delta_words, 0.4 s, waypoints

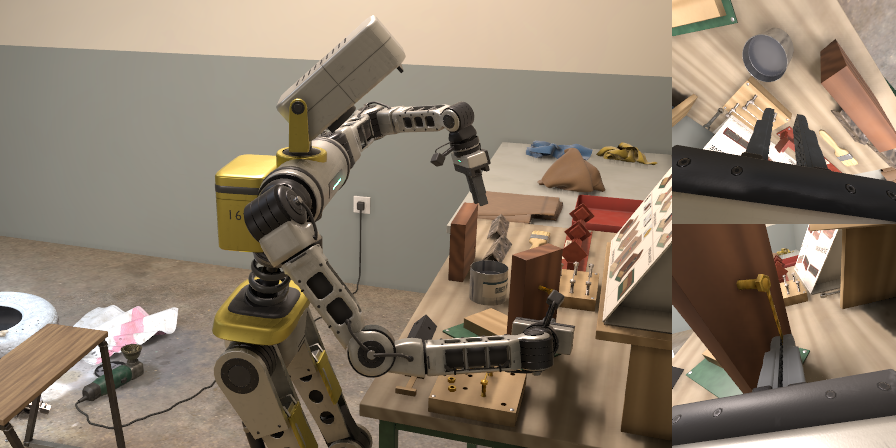R 423 747 1504, 35 20 91, 93 0 -36, 2. L 346 616 1916, 29 95 -7, -22 14 97, 24. Base. Camera 1667, 0 33 94, 100 0 0

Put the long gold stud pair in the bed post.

R left 6 away 8 tipaway 0 close 2 B500500500
